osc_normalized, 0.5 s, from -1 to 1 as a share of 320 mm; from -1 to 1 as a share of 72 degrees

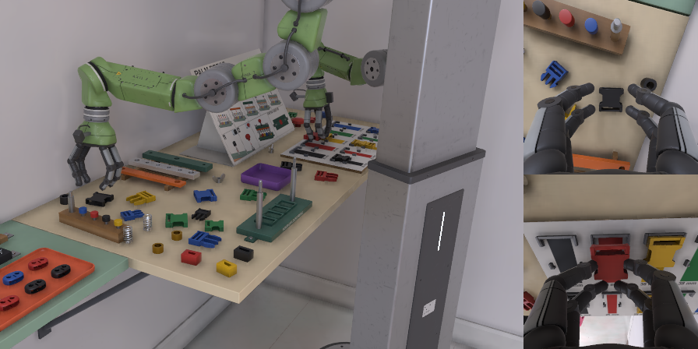R 456 -265 48, -15 -5 -99, 37 -93 0, 27, tips 18 -22 146, 18 22 146, -18 12 143, -18 -12 144. L 480 492 63, -8 13 -99, 84 54 0, 47, tips 19 32 147, 18 -32 147, -18 -32 147, -18 32 146. Base. Camera -838 1125 657, 69 -62 -37, -65 -76 4

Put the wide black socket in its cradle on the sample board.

[0.002, 0.004, -0.002, 0.000, 0.000, 0.000, 0.79, 0.000, 0.005, -0.002, 0.000, -0.007, -0.003, 0.000, -0.007, -0.001, 0.000, 0.004, -0.001, 0.000, 0.000, 0.000, 0.000, 0.000, 0.000, 0.25, 0.000, 0.000, 0.000, 0.000, 0.000, 0.000, 0.000, 0.000, 0.000, 0.000, 0.000, 0.000, 0.000, 0.000, 0.000]
